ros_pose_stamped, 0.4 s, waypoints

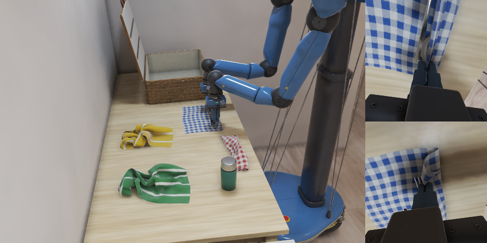R 437 -206 44, -2 0 -100, -100 0 2, 2. L 433 -37 43, 0 0 -100, -100 -1 0, 7. Base. Camera 675 1417 926, -4 -86 -52, -99 9 -6
right_pose: {position: {x: 0.4365, y: -0.2058, z: 0.0436}, orientation: {x: 0.707, y: -0.708, z: -0.007, w: 0.006}}
right_gripper: {position: 0.0020}
left_pose: {position: {x: 0.4325, y: -0.0367, z: 0.0433}, orientation: {x: 0.711, y: -0.703, z: -0.002, w: 0.001}}
left_gripper: {position: 0.0068}
base: {forward: 0.0000, left: 0.0000, turn_left: 0.000}

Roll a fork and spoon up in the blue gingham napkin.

right_pose: {position: {x: 0.4371, y: -0.2055, z: 0.0433}, orientation: {x: 0.707, y: -0.708, z: -0.005, w: 0.005}}
right_gripper: {position: 0.0040}
left_pose: {position: {x: 0.4333, y: -0.0364, z: 0.0420}, orientation: {x: 0.711, y: -0.704, z: 0.000, w: -0.002}}
left_gripper: {position: 0.0047}
base: {forward: -0.0002, left: 0.0005, turn_left: 0.000}
